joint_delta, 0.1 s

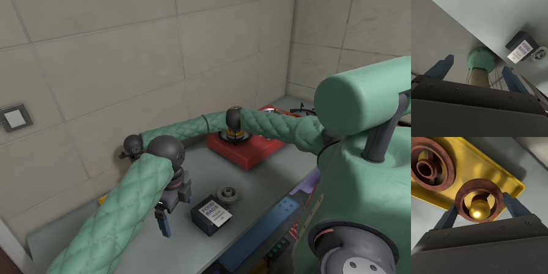R joints 75 34 -78 86 76 -92 32, 879 -154 63, 0 -1 -100, 32 -95 1, 99. L joints 99 51 -78 138 108 -98 90, 486 147 318, 0 0 -100, 0 -100 0, 110. Torso joints 634. Base. Camera 193 521 863, 38 -75 -54, -91 -40 -7

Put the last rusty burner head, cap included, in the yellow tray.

R495496498495495505499490 B500500500
